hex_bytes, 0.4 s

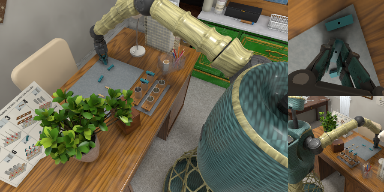R -312 901 999, 1 100 0, 96 -1 30, 15. Base. Camera 942, -2 80 59, 100 3 0

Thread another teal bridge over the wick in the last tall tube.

4DD9235D981080C6B0FFF800800800
